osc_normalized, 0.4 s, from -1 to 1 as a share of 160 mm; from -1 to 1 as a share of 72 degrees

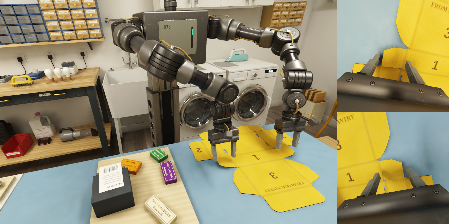R 547 -24 796, 21 -1 -98, -25 -97 -5, 70. L 624 264 795, 19 -10 -98, -27 -96 5, 70. Base. Camera 963 -462 1304, -81 37 -45, 44 90 -5

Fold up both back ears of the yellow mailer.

[0.023, 0.085, -0.023, 0.008, -0.002, 0.000, -0.27, -0.027, -0.082, -0.026, -0.007, 0.000, -0.001, -0.27, 0.000, 0.000, 0.000]
